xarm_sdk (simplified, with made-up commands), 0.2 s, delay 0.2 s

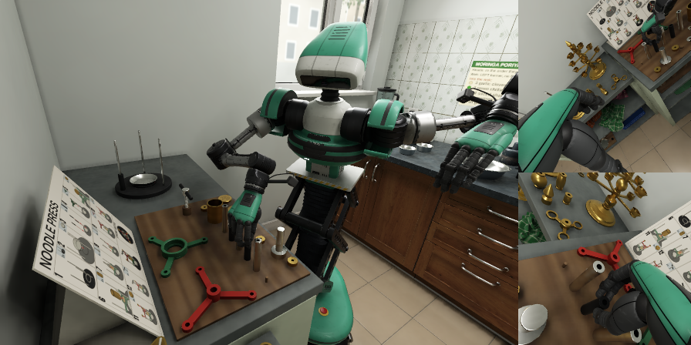R 515 -8 74, 0 0 -100, 98 18 0, 15, tips 15 32 124, 23 61 125, 6 63 125, -10 41 65, -21 39 59. L 322 412 321, 1 0 -100, -87 50 -1, 96, tips 15 12 123, 21 -106 124, 4 -106 125, -13 -107 122, -28 -104 102. Base. Camera 1003 339 539, -77 -51 -39, -57 82 5
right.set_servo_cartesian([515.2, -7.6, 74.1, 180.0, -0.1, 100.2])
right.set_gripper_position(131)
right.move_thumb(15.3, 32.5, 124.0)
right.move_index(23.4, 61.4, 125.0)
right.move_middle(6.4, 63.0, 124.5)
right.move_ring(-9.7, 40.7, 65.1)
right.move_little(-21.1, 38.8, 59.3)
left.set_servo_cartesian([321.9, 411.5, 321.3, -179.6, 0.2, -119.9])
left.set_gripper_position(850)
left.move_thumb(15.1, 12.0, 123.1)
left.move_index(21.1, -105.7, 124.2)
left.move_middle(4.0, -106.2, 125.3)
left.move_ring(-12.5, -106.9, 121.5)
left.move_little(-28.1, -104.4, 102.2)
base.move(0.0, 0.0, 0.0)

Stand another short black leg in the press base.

right.set_servo_cartesian([515.4, -7.6, 73.9, 180.0, -0.1, 100.2])
right.set_gripper_position(0)
right.move_thumb(16.2, 38.2, 121.7)
right.move_index(23.3, 58.1, 123.8)
right.move_middle(6.1, 59.6, 123.4)
right.move_ring(-9.7, 40.6, 60.8)
right.move_little(-20.0, 39.8, 54.4)
